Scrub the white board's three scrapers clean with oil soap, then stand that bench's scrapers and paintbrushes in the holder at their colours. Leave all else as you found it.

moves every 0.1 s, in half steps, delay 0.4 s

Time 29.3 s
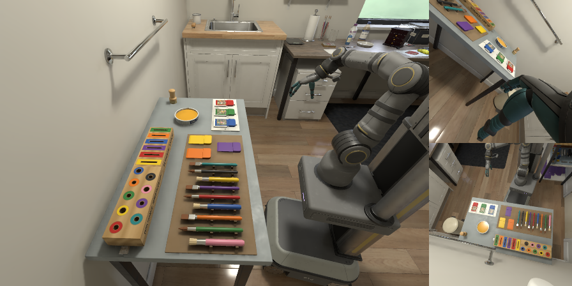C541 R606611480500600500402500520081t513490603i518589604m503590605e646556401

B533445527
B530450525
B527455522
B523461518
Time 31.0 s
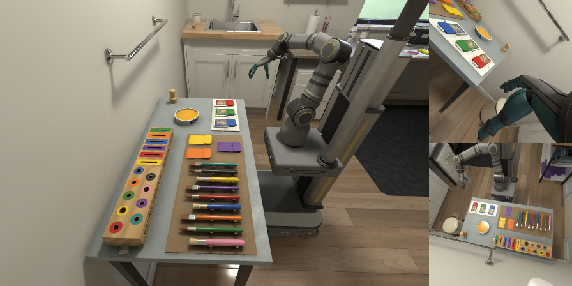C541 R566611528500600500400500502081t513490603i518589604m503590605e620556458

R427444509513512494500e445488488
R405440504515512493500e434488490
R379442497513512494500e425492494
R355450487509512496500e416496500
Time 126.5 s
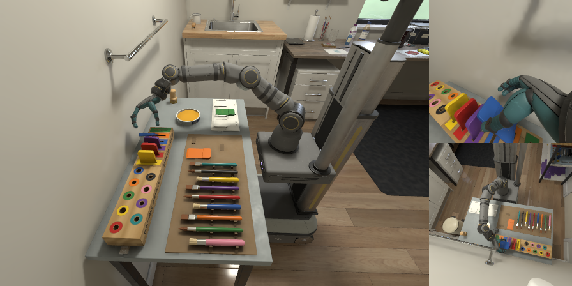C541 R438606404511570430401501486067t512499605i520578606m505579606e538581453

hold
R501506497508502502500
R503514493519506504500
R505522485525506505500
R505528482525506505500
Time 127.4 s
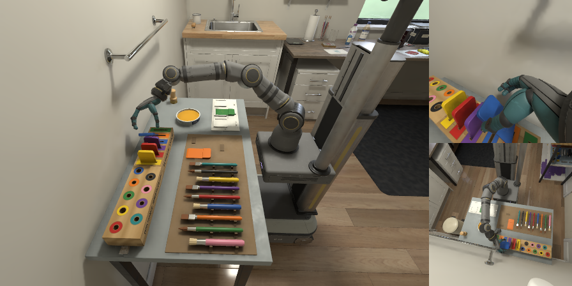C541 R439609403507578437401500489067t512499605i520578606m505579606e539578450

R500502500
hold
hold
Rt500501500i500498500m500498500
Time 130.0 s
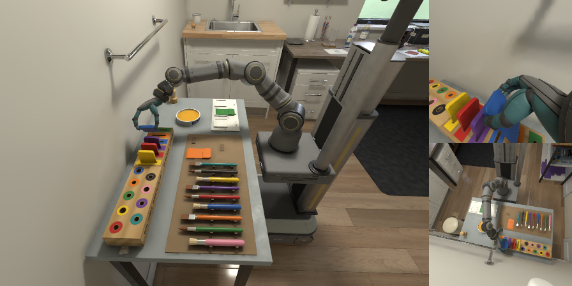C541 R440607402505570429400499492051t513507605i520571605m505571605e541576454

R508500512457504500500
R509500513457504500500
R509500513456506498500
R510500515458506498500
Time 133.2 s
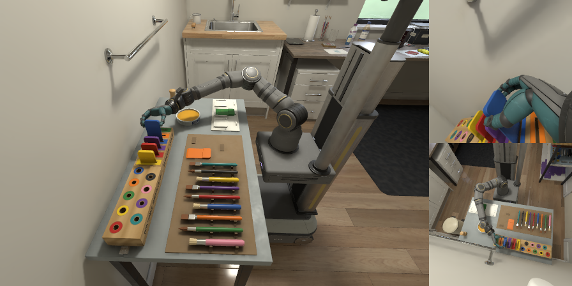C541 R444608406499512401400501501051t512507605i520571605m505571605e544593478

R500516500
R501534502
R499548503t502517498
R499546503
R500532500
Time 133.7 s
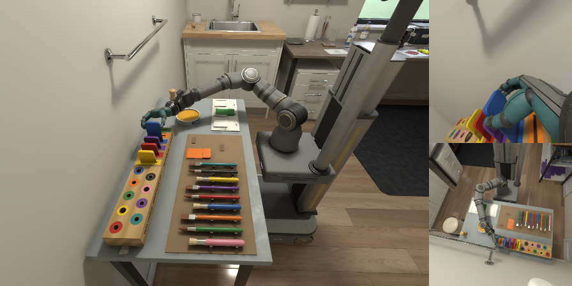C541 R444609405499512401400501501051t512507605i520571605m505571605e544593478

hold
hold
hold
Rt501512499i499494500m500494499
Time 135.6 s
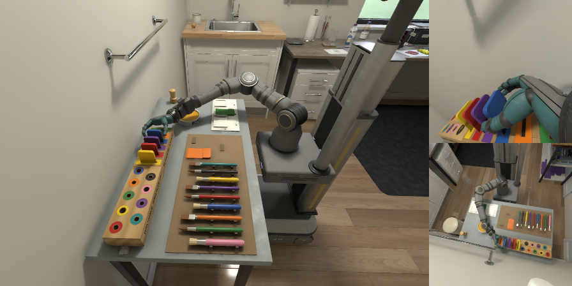C541 R444618406500512401400501501067t512499605i520579605m505579605e543598480

R534472526525474524500
R539474515525472524500
R543476508525472524500
R545478499524474525500
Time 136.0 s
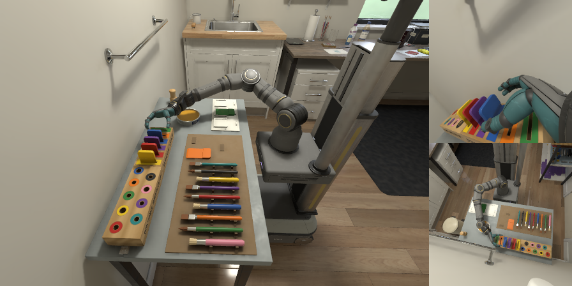C541 R447614415507522403401493491067t512499605i520579605m505579605e545594480

R546480494524474525500
R545482488524474522500
R545484485524474522500
R546486482525474524500
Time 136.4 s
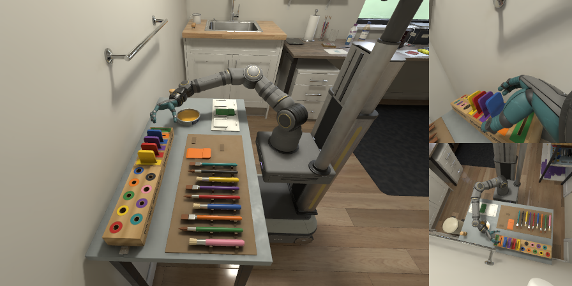C541 R455610418518539410406480472067t512499605i520579605m505579605e548590480

R546488479524474525500
R547492477525474524500
R546494475525474524500
R546496475525472524500e513478491
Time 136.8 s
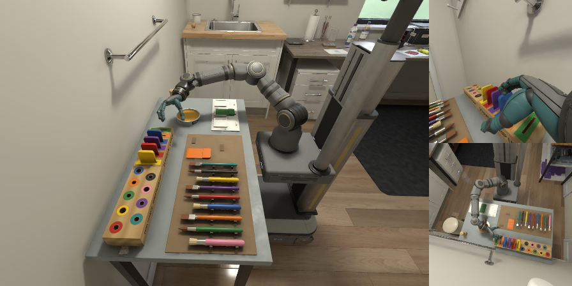C541 R464608416525556421416472454067t512499605i520579605m505579605e550585479

R544498476524474522500e513480491
R545500473524474522500
R544502472525474524500
R542508470525474524500
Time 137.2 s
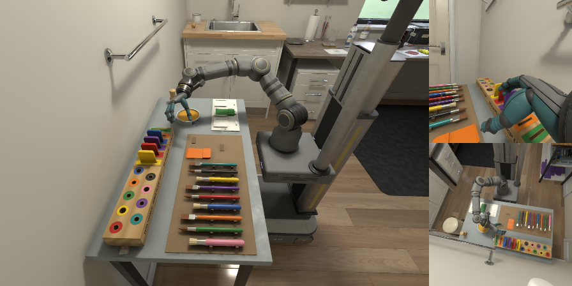C541 R473607413526572436430468436067t512499605i520579605m505579605e553579477

R542512470525474524500
R541516471524474522500
R539518472522474524500
R537524473522474524500
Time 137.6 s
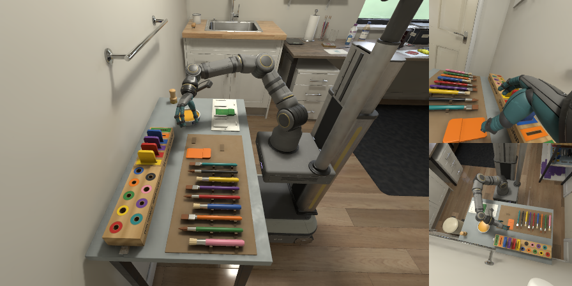C541 R481607408524585453447471420067t512499605i520579605m505579605e557575475

R534530475525474524500
R531534478525474524500
R526538481525474524500
R521542484525474524500
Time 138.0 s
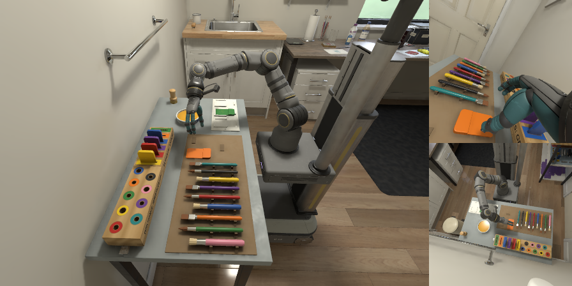C541 R488610404517593468463476410067t512499605i520579605m505579605e559572472

R517544486524476522500
R512546490519480519500
R508546495514484515500
R503532498
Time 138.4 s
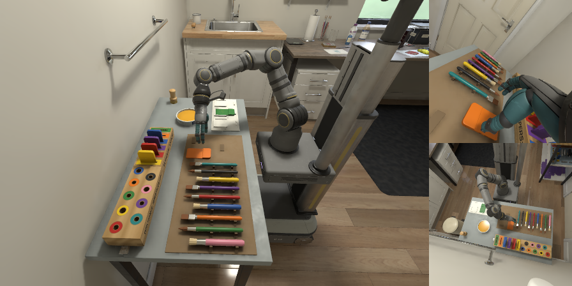C541 R493617400506599486482487402067t512499605i520579605m505579605e561568469

hold
hold
R500498500500500500500
hold
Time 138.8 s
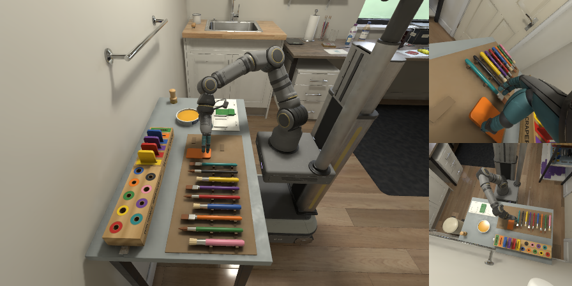C541 R496627398493600500498499400067t512499605i520579605m505579605e561567467

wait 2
R498524501
R498544501
R499552503
R501542502
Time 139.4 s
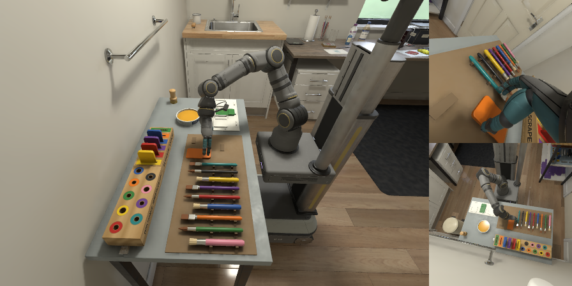C541 R496627398492600500499500400067t512499605i520579605m505579605e561567467

R500526500
R500512500
hold
hold
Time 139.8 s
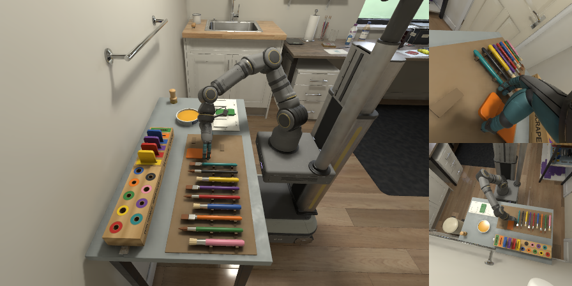C541 R496635398493600500498500400067t512499605i520579605m505579605e559568468

Rt500505500i500494500m500494500
Rt500511500i500489500m500489500
Rt500504500i499497500m500498500
Rt501511500i499494500m500496499
Rt501517499i499491500m500494499
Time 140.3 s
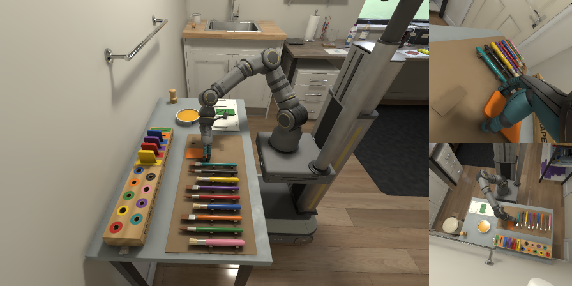C541 R496637398492600500498499400067t512499605i520579605m505579605e558569468

Rt501517499i499490500m500492499
Rt501517498i500490500m500491499
Ri500490500m500490499
R498500501
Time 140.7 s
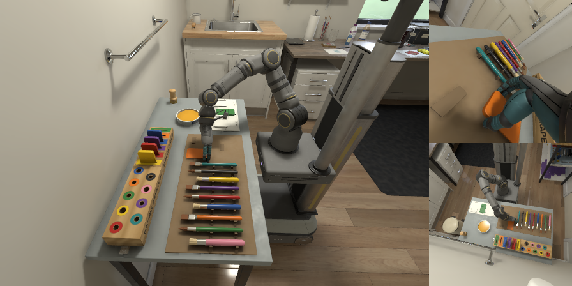C541 R496637398492600500499500400055t512506605i520574605m505573605e558569468

R501498502
R504490502
R506478501
R506462501499502498500
R501450504494506494500
R495444508487512487500
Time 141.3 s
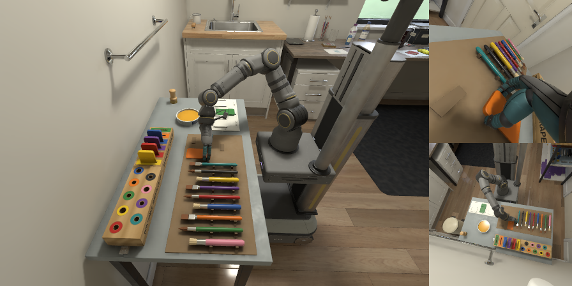C541 R496637398493600500498500400051t513508605i520572605m505572605e558569468

R487446513481520481500
R482452516476524478500
R478458517475524476500
R474460519474524474500
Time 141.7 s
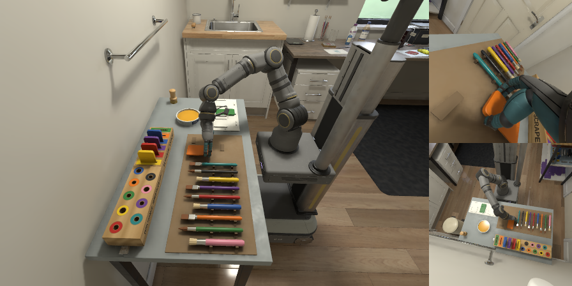C541 R496630398495600498496498400051t513508604i520571605m505571605e561567468

R471464521474524474500
R469466525475526476500
R466470525475526476500
R464472526475526476500
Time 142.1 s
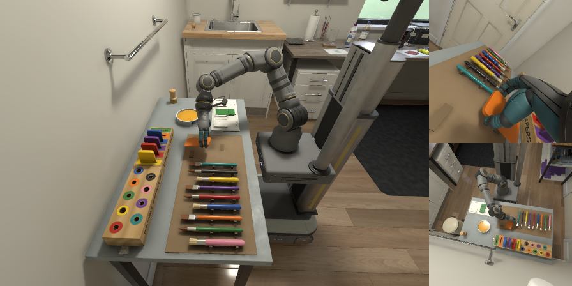C541 R494621401507598483480485403051t513508604i520571605m505571605e560570472

R463476527475524476500
R463478527475524476500
R463480527475526476500
R461480525475526476500
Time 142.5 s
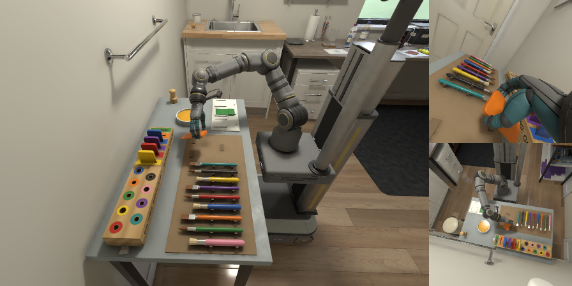C541 R488614404519592465461474411051t513508604i520571605m505571605e558574475

R460482526475526476500
R460484526473524477500
R460486526473524477500
R460488526475526476500
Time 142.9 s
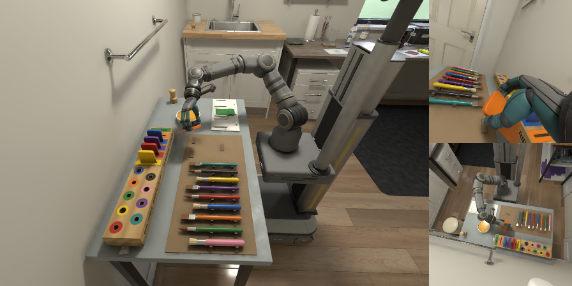C541 R481610409525581447443468424051t513508604i520571605m505571605e556578477

R459488525475526476500
R459490525475526476500
R459492525475524476500
R458492523475524476500
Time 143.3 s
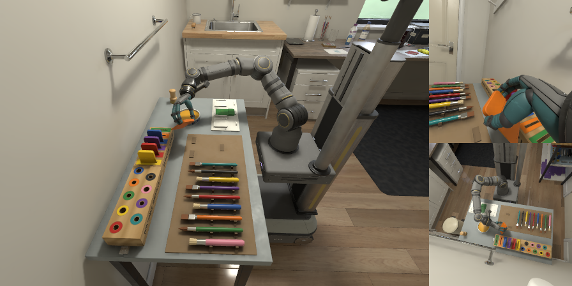C541 R474606413527566430427467440051t513508604i520571606m505571605e554582480

R457494521475526476500
R457496521475526476500
R458496520475526476500
R457498518475526476500
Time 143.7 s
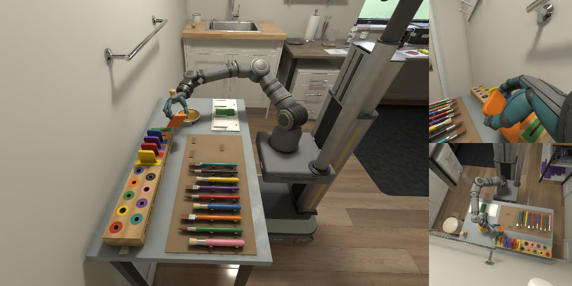C541 R466604417524549417414471458051t513508604i520571606m505571605e553585481

R455500515475526476500
R454502511475526476500
R454506503475524476500
R461510492477522479500
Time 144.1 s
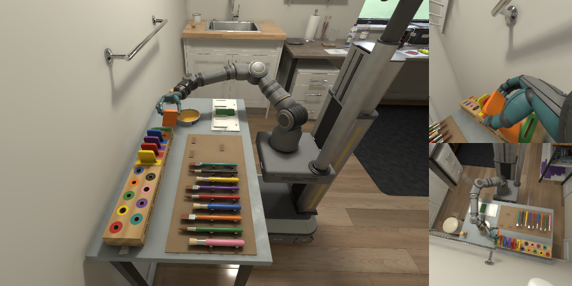C541 R459603420517534408405479475051t513508604i520571606m505571605e552587482

R470514479482518483500
R482512476489512490500
R492506484
R497502495499502498500
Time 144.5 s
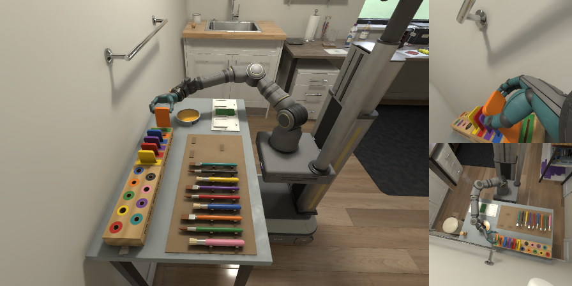C541 R449603422504514401400494495051t513508604i520571606m505571605e549591482

hold
hold
hold
R499502491499498503500
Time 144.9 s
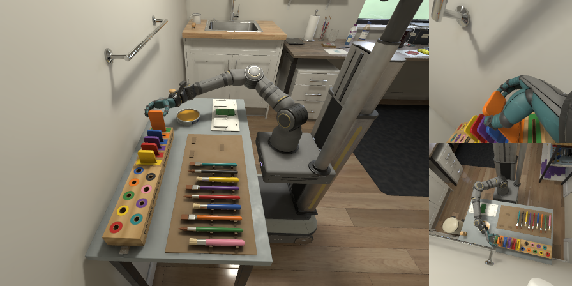C541 R445605418498508400400500502051t513508604i520571606m505571605e548592482

R498506482499496503500
R498510482499496503500
R499512491
R499516498
R500518500
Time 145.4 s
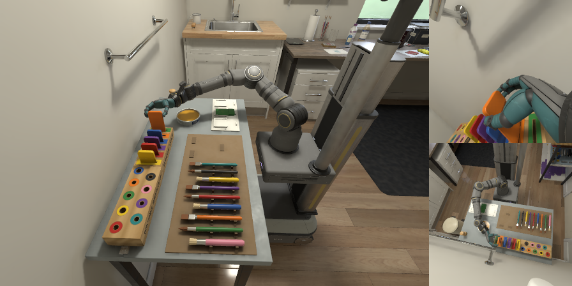C541 R445605418499507400400500501051t513508604i520571606m505571605e547593481

R500512500
hold
hold
R500518500
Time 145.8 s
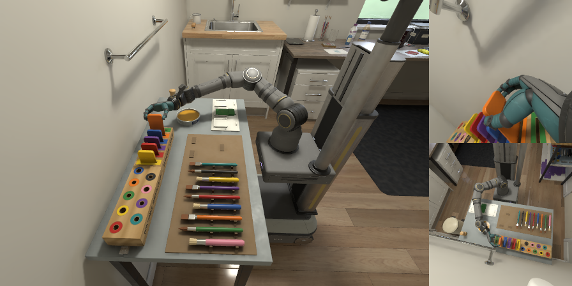C541 R445608416500507400400499500051t513508604i520571606m505571605e546595481

R500536500
R500548500
R500546500
R501532502
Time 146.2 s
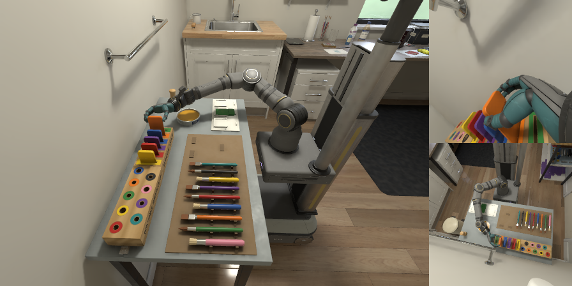C541 R445609416500507400400499500051t513508604i520571606m505571605e546595482

hold
hold
hold
Rt500513499i499494500m500493499
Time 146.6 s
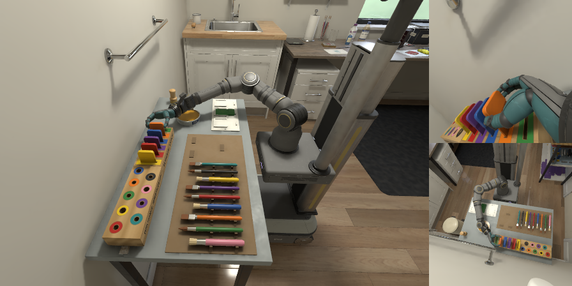C541 R445618416500507400400499500051t513508604i520571606m505571605e545601483

Rt500504500i500498500m500498500
Rt500499500i500501500m500501500
Rt500499500i500501500m500501500
Rt500499500i500502500m500502500
Rt500498500i500503500m500502500
Rt500494500i500506500m500506500
Rt500494500
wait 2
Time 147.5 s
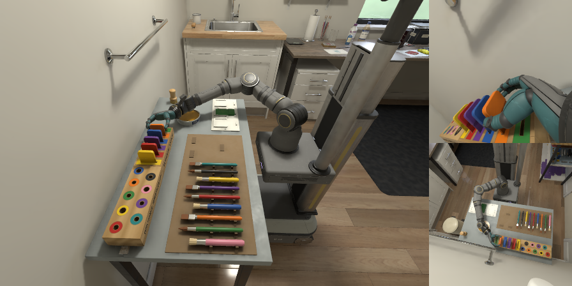C541 R445618416500507400400499500056t512505604i521574606m505574605e545601483

R502498503
R509494525501498502500
R520490549505494504500i499500500
R532488560512488511500
R541488559519480519500
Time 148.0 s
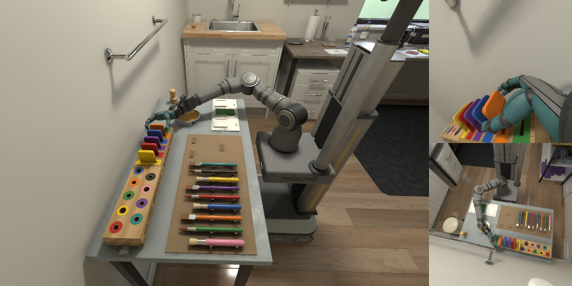C541 R445618416500507400400499500067t512499605i521579606m506579605e545601483

R545488554525476524500
R547490550526474526500
R549490547526474526500
R553492544525474524500
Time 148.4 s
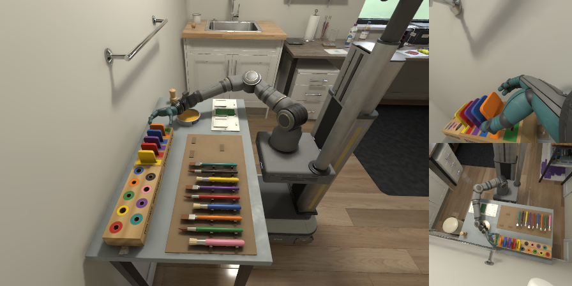C541 R449617424504512401400494495067t512499604i520579606m506579605e549598486

R553494542527474523500
R553494542525474524500
R553494542526474526500
R555494541526474526500
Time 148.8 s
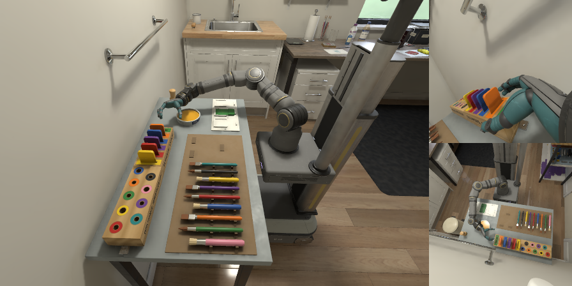C541 R457616433515528405404482479067t512499604i520579606m506579605e552596487

R556496538526474526500e524486508
R557496537525474524500e527486509
R559498536525474524500e529484508
R559498536527474523500e532480505
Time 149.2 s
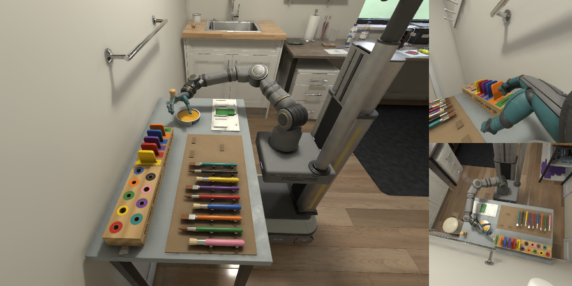C541 R469615442524549416414471458067t512499604i520579606m506579605e557592488

R559498536527474523500e533478503
R559498536525474524500
R560500533525474524500
R560500533525476524500
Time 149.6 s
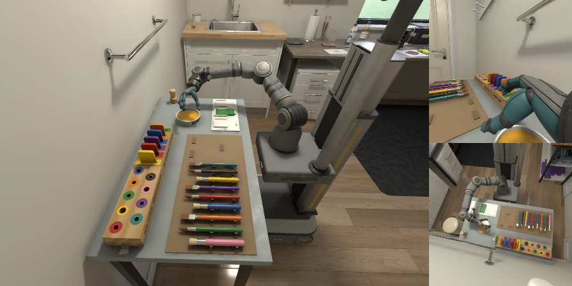C541 R480615449527566430428466440067t512499604i520579606m506579605e562588490

R561502532525476524500
R562504533525474524500
R562504533527474523500
R561506532528474525500
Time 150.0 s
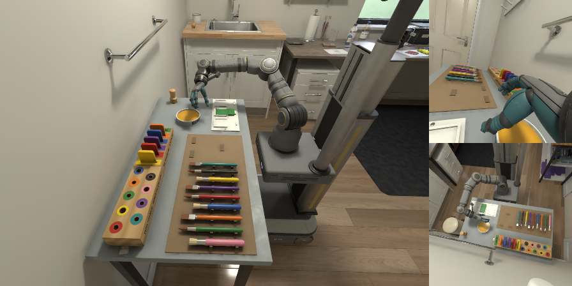C541 R491616457525581447444468424067t512499604i520579606m506579605e570584490

R561508532525474524500
R561510532525474524500
R561512532525474524500
R562516529527476523500
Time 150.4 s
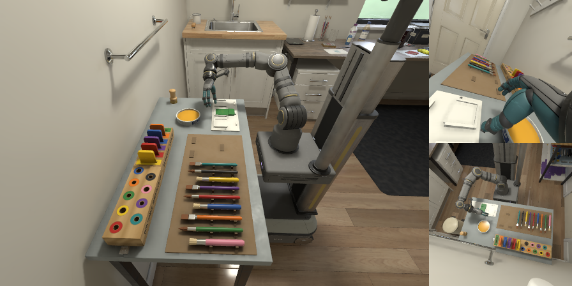C541 R501617463519591463460473413067t512499604i520579606m506579605e576580490

R559520528527476523500
R555526526524476522500
R545532521519480519500
R533536514513486513500
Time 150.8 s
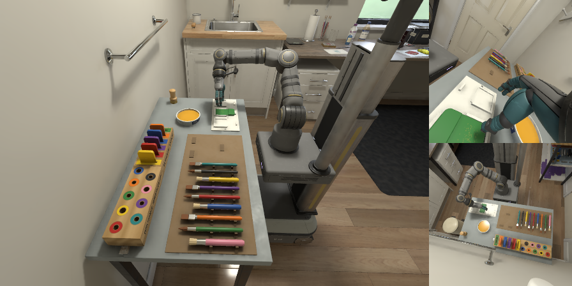C541 R514619470506598483481485403067t512499604i520579606m506579605e590575487

R517526508
R507512503504498502500
R501502502
hold
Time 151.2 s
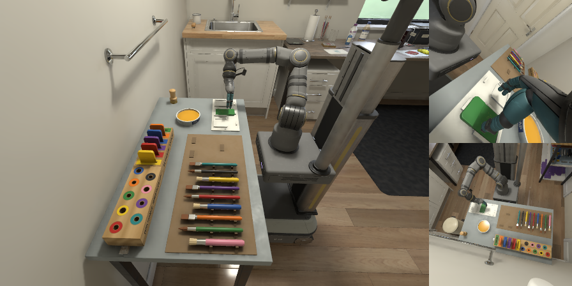C541 R523624475494600498496498400067t512499604i520579606m506579605e601574485

hold
R497524499
R497544499499500498500
R497552499
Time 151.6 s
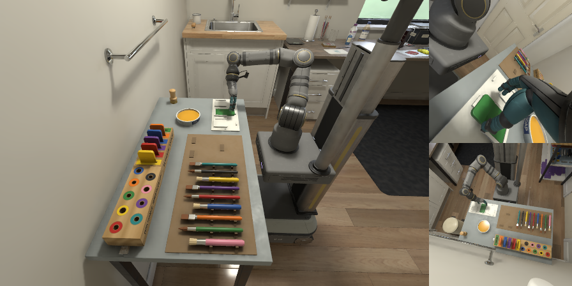C541 R525627476492600500498500400067t512499604i520579606m506579605e602575485

R499544498
R499526498
hold
hold
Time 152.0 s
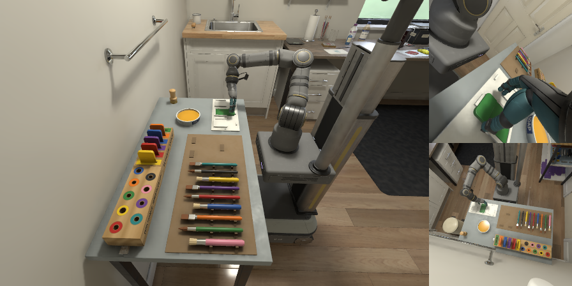C541 R525631476492600500498500400067t512499604i520579606m506579605e602575486

R498502501t500503500i500498500m500497500
Rt500508500i500493500m500492500
Rt500503500i501500500m500499500
Rt500506500i500496500m500498500
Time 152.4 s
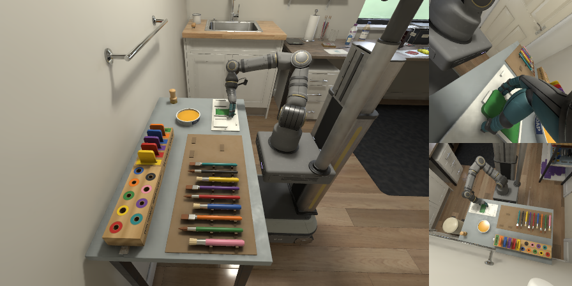C541 R525636476493600500498500400067t512499604i520579606m506579605e601577487

Rt501512500i500493500m500495499
Rt501518499i499489500m500491499
Rt501517499m500491499
Rt501516498i500491500m500490499
R500502500i500491500m500489499
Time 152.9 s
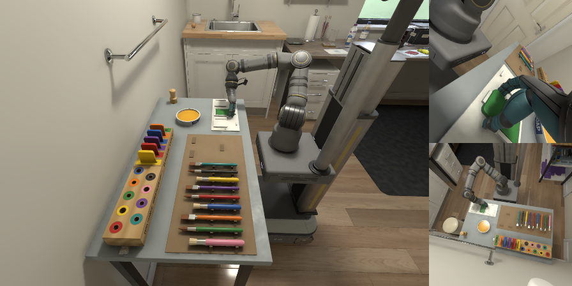C541 R525636476493600500498500400059t512505605i520577605m505575605e601577487

R500500500t501516498
R502494499
R504484499
R504470499
R499454498495504496500
R488444493492508491500
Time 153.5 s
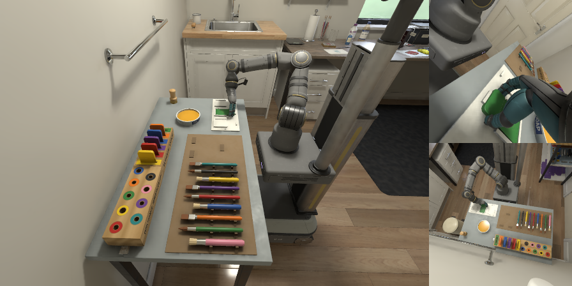C541 R525636476492600500498500400051t513509605i520573605m506572605e601577487

R470444486485516484500
R456450483479522478500
R446456480475524476500
R443462478473524477500
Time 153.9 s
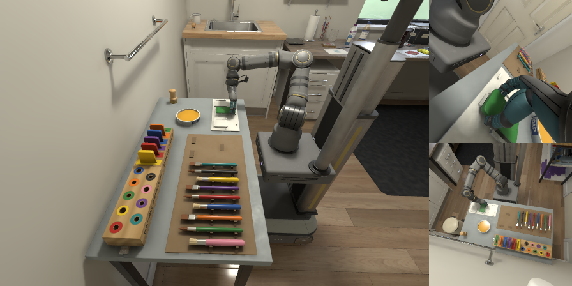C541 R525630476494600498496498400051t513508605i520572605m506572605e601575486

R441468476475524476500
R440474477475526476500
R439478475475526476500
R436480475475526476500
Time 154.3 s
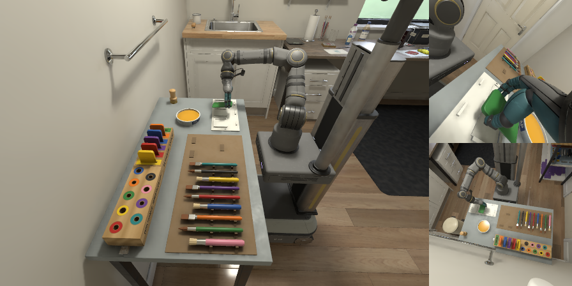C541 R518621472506599485482486403051t513508605i520572605m506572605e591575487

R438480474475526476500
R438482474475526476500
R438484474473526477500
R438486474473526477500
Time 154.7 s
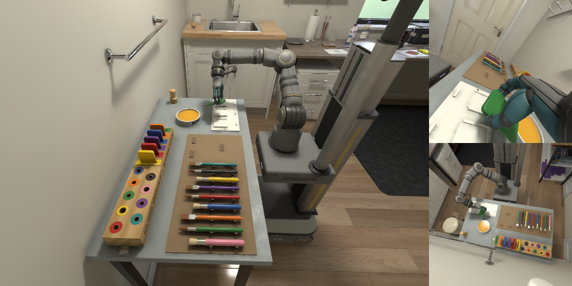C541 R507616467518593467464475410051t513508605i520572605m506572605e580578489

R438488474475524476500
R437488472475524476500
R438490471475526476500
R438490471476526478500
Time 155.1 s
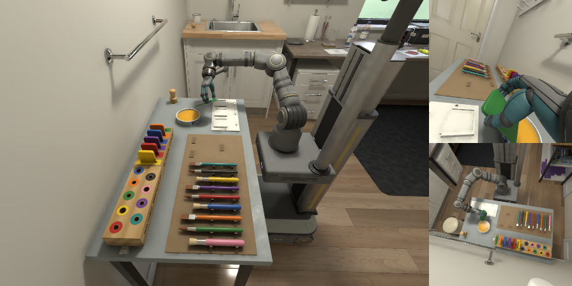C541 R495612461525582449445468423051t513508605i520572605m506572605e571582489

R438490471476526478500
R440490470475526476500
R440492470475526476500
R442494469475526476500
